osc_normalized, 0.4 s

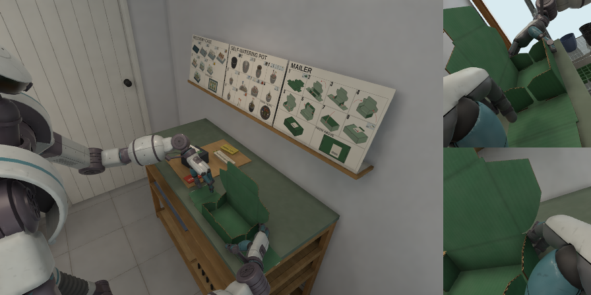R 638 -211 30, 4 84 -53, 100 0 8, 119, tips 18 -17 148, 29 141 144, 5 137 153. L 650 102 48, 8 -26 -96, -25 93 -27, 41, tips 21 -15 153, 21 -99 155, 9 -54 93. Base. Camera 220 -685 866, 47 69 -55, 83 -56 -1

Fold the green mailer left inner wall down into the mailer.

[0.000, 0.000, 0.000, 0.000, 0.000, 0.000, -1.00, 0.000, 0.000, 0.000, 0.000, 0.000, 0.000, 0.000, 0.000, 0.000, 0.006, -0.077, 0.135, 0.000, 0.000, 0.000, 0.55, 0.004, -0.011, -0.001, 0.000, 0.000, 0.000, 0.000, 0.000, 0.000, 0.000, 0.000, 0.000]
